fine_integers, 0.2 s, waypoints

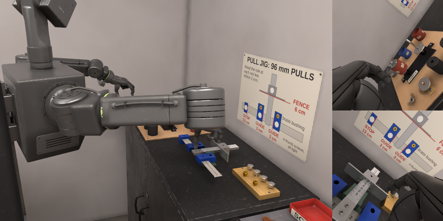R 539 -191 116, 17 1 -99, 94 -29 16, 73, tips 13 -4 105, 20 80 107, 5 83 105, -8 34 55, -18 33 50. L 513 379 160, 32 12 -94, -90 36 -26, 53, tips 12 -6 104, 20 -72 105, 5 -72 106, -8 -34 56, -18 -33 50. Base. Camera -132 -866 561, 55 77 -33, 81 -58 2
53874,-19134,11617,24457,18096,2185,7265,1292,-401,10481,1978,7954,10706,533,8295,10545,-839,3381,5542,-1763,3314,4994,51295,37946,16050,-16062,22955,-1247,5345,1237,-612,10450,1978,-7224,10531,541,-7209,10557,-801,-3374,5573,-1780,-3290,5023,0,0,0

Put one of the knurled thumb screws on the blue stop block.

53853,-19105,11682,24455,18097,2188,6170,1290,-1027,10367,1308,8897,10394,409,3965,7532,-846,3391,5504,-1733,3316,4993,51267,37983,16085,-16064,22958,-1250,5409,1247,-503,10462,1976,-7244,10528,539,-7234,10556,-802,-3376,5576,-1767,-3321,4903,-39,12,-3
